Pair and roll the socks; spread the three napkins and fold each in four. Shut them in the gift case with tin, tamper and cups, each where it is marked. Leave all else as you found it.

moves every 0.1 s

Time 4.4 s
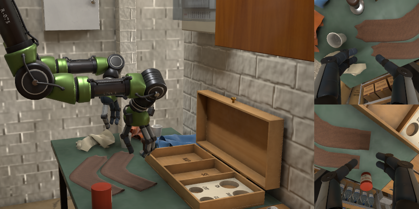C513 R484612565505600500581496442040t500472645i512529646m488529646e416547528 L453612647503600503470504405043t500531645i512470647m488470647e378547633

R443505490500519503500 L455505465497484502500
R444505490500517504500 L456506466498486502500
R452505492500514503500 L461505470498488502500
R463504494500511502500 L470504477498491502500
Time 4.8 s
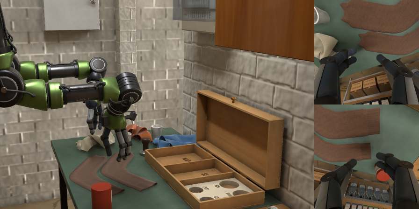C513 R466614562501600500569499427045t500468646i512530646m488530646e398551522 L439614636501600501486501401046t500532645i512469646m488469646e361551626

R477502496 L482502486
R489501498500503501500 L491501494
L497500498500499500500
hold
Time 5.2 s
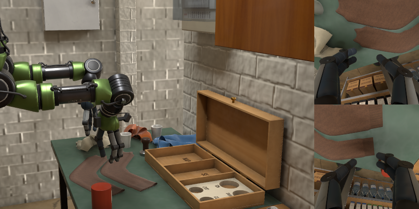C513 R462615561500600500566500425045t500468646i512530646m488530646e392551520 L436615634500600500489500401046t500532645i512469646m488469646e356551624

hold
hold
hold
hold
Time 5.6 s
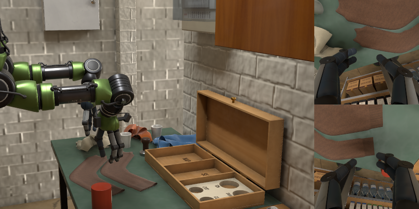C513 R462615561500600500566500425045t500468646i512530646m488530646e392551520 L436615634500600500489500401046t500532645i512469646m488469646e356551624

R498499499 L499499500
L499499500
hold
hold
R498505501 L501505499500501500500
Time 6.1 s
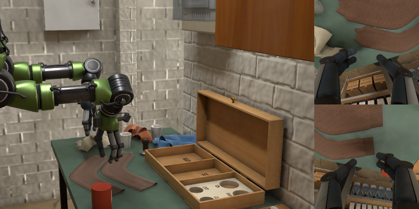C513 R462615561500600500566500425045t500468646i512530646m488530646e392551520 L436615634500600500489500401046t500532645i512469646m488469646e356551624

R497512502 L503512499500502500500
R496522503500499500500 L507522499500504500500
R495530503500498500500 L509530499500505500500
R495535503500497500500 L509535499500505500500
